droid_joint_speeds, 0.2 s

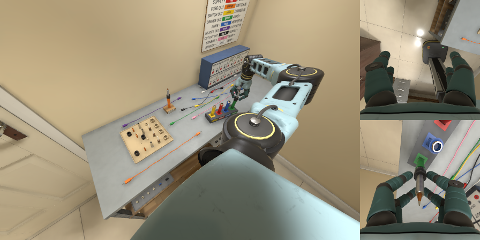R joints 80 106 -98 57 -82 73 129, 191 -776 133, 0 -10 -100, 100 3 -1, 25, tips 19 -21 131, 19 20 131, -19 10 128, -19 -9 128. L joints 136 67 -115 117 -67 98 -41, 391 268 328, 0 0 -100, 0 -100 0, 112, tips 19 66 131, 19 -66 131, -19 -66 131, -19 66 131. Torso joints 722. Base. Head -52 50. Camera 100 -62 619, 40 -51 -76, -78 -62 0

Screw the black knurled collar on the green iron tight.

[0.01, 0.00, -0.01, -0.03, 0.19, -0.07, -1.92, 0.76, 0.000, 0.008, 0.000, 0.000, 0.000, 0.000, 0.000, 0.024, 0.007, 0.000, -0.029, 0.007, 0.00, 0.00, 0.00, 0.00, 0.00, 0.00, 0.00, 0.00, 0.000, 0.000, 0.000, 0.000, 0.000, 0.000, 0.000, 0.000, 0.000, 0.000, 0.000, 0.000, 0.000, 0.000, 0.000, 0.00, 0.00, 0.00]
